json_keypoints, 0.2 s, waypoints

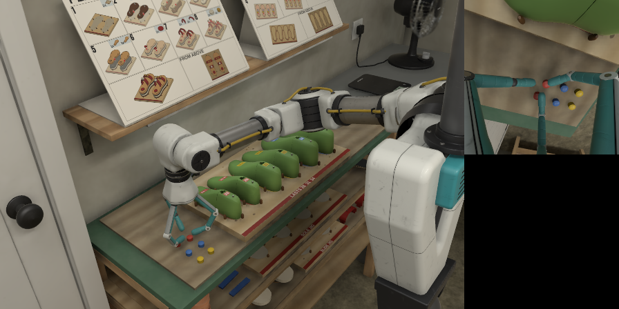R 542 80 0, 0 0 -100, -98 20 0, 26, tips 0 -19 167, 17 10 168, -17 10 168. Base. Camera -148 606 785, 59 -61 -53, -74 -67 -5
{"arm": {"points": [542.3, 79.6, 120.5, 564.8, 75.4, 0.5, 519.6, 84.7, 0.5], "thumb": [0.0, -19.4, 167.2], "index": [17.0, 10.0, 167.8], "middle": [-16.5, 9.9, 167.8]}, "base": [0.0, 0.0, 0.000]}

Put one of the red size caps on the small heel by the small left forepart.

{"arm": {"points": [538.8, 78.2, 111.3, 561.8, 77.5, -8.7, 515.6, 77.9, -8.7], "thumb": [0.0, -19.5, 167.1], "index": [17.2, 10.2, 167.9], "middle": [-17.1, 9.2, 168.0]}, "base": [0.0, 0.1, 0.000]}
